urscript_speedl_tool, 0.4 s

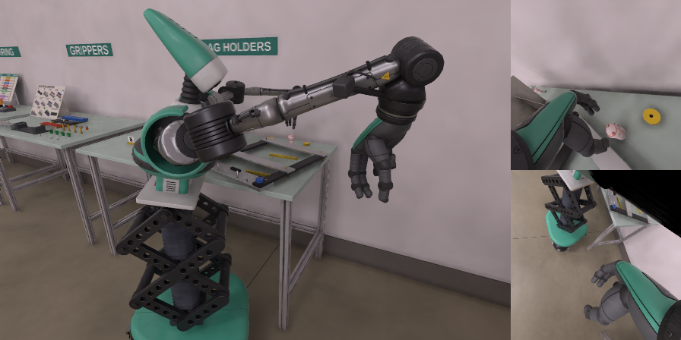R 203 241 466, 8 94 -34, -19 35 92, 44, tips 15 17 124, 24 76 125, 6 77 126, -10 40 66, -22 39 60. L 197 417 1658, 0 100 1, 29 1 -96, 54, tips 15 -12 124, 24 -81 125, 6 -81 125, -10 -40 66, -22 -39 59. Base. Camera 545, -1 38 92, 100 2 0

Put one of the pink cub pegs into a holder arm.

speedl(in_tool([0.000, 0.000, 0.000, 0.00, 0.00, 0.00]), a=5) # right
rq_move(137) # right
set_thumb([0.000, 0.000, 0.000]) # right
set_index([0.000, 0.000, 0.000]) # right
set_middle([0.000, 0.000, 0.000]) # right
set_ring([0.000, 0.000, 0.000]) # right
set_little([0.000, 0.000, 0.000]) # right
speedl(in_tool([-0.002, 0.004, 0.032, 0.00, 0.00, 0.00]), a=5) # left
rq_move(112) # left
set_thumb([0.000, 0.000, 0.000]) # left
set_index([0.000, 0.000, 0.000]) # left
set_middle([0.000, 0.000, 0.000]) # left
set_ring([0.000, 0.000, 0.000]) # left
set_little([0.000, 0.000, 0.000]) # left
set_base([0.000, 0.000, 0.000])
